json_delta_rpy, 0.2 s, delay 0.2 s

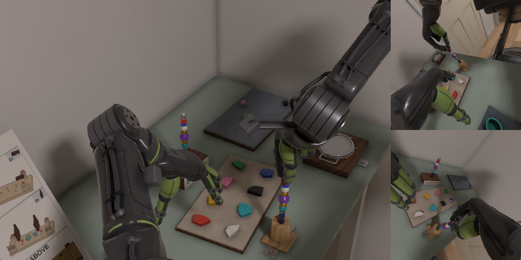R 409 -69 171, -1 1 -100, 69 -72 -2, 2, tips 15 38 124, 23 55 125, 6 55 125, -10 43 56, -22 42 51. L 517 82 137, -2 0 -100, 42 91 -1, 96, tips 15 12 123, 21 -106 124, 4 -106 125, -13 -107 122, -28 -104 102. Base. Camera 52 590 789, 54 -62 -57, -77 -64 -3

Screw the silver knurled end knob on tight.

{"right": {"position": {"x": 0.0, "y": 0.4, "z": 0.4}, "rotation": {"roll": -0.1, "pitch": 0.4, "yaw": -13.8}, "grip": 0.00, "thumb": {"thumb_x": -0.5, "thumb_y": -1.0, "thumb_z": 0.0}, "middle": {"middle_x": 0.2, "middle_y": 1.2, "middle_z": -0.1}}}
